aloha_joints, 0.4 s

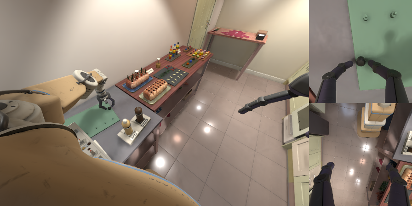R joints 135 15 -108 92 -84 43 72, 375 -165 439, 0 0 -100, 0 100 0, 126, tips 0 -74 146, 0 74 147. L joints 66 44 -125 18 -49 39 61, 358 625 37, -1 0 -100, -92 40 0, 36, tips 0 27 146, 0 -26 147. Torso joints 670. Base. Head 30 48. Camera 84 42 677, 58 33 -75, 50 -87 0
[1.145, 0.761, -2.176, 0.311, -0.853, 0.677, 1.073, 0.29, 0.000, 0.027, 0.146, 0.000, -0.026, 0.147, 2.361, 0.261, -1.893, 1.604, -1.470, 0.751, 1.256, 1.00, 0.000, -0.074, 0.146, 0.000, 0.074, 0.147, 0.670, 0.000, 0.000, 0.000, 0.524, 0.839]

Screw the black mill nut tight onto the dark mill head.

[1.119, 0.746, -2.225, 0.293, -0.784, 0.717, 1.137, 0.19, 0.000, 0.019, 0.146, 0.000, -0.019, 0.147, 2.361, 0.260, -1.893, 1.604, -1.470, 0.751, 1.256, 1.00, 0.000, -0.074, 0.146, 0.000, 0.074, 0.147, 0.670, 0.000, 0.000, 0.000, 0.523, 0.839]
